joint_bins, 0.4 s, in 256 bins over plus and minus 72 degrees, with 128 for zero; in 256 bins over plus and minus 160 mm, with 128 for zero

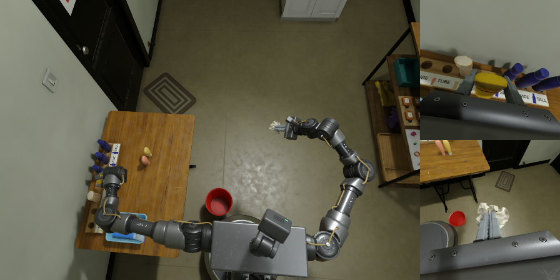R joints 83 34 -65 88 -66 3 -123, 647 -118 1017, 30 64 -71, 95 -17 24, 2. L joints 38 86 -55 82 -66 -52 -9, 340 853 868, -1 79 -62, 100 1 0, 56. Torso joints 685. Base. Camera 38 122 2344, 36 8 -93, 8 -100 -5

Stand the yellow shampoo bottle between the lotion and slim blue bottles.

128 128 128 128 128 128 128 1 128 128 128 125 132 130 123 116 128 128 128 128
